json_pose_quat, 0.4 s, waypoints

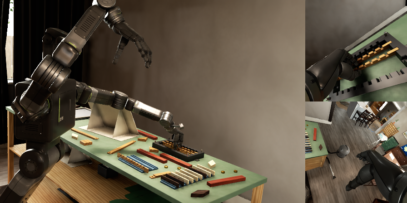R 423 -272 1470, 0 0 -100, 100 0 0, 96, tips 15 -12 123, 21 106 124, 4 106 125, -13 107 122, -28 104 102. L 558 610 897, 4 4 -100, -55 -83 -5, 7, tips 15 -30 124, 15 -62 126, 7 -44 73, -10 -41 63, -22 -40 57. Base. Camera 677 -1458 1572, -14 97 -19, 99 16 7
{"right": {"position": [0.423, -0.272, 1.470], "rotation": [0.001, -0.707, -0.707, 0.001], "gripper": 0.096, "thumb": [0.015, -0.012, 0.123], "index": [0.021, 0.106, 0.124], "middle": [0.004, 0.106, 0.125], "ring": [-0.013, 0.107, 0.122], "little": [-0.028, 0.104, 0.102]}, "left": {"position": [0.558, 0.610, 0.897], "rotation": [0.024, -0.957, 0.288, -0.013], "gripper": 0.007, "thumb": [0.015, -0.030, 0.124], "index": [0.015, -0.062, 0.126], "middle": [0.007, -0.044, 0.073], "ring": [-0.010, -0.041, 0.063], "little": [-0.022, -0.040, 0.057]}, "base": [0.000, 0.000, 0.000]}

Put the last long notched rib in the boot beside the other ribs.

{"left": {"position": [0.559, 0.611, 0.902], "gripper": 0.008, "index": [0.015, -0.063, 0.125], "middle": [0.007, -0.043, 0.074], "ring": [-0.010, -0.040, 0.066], "little": [-0.022, -0.039, 0.059]}}
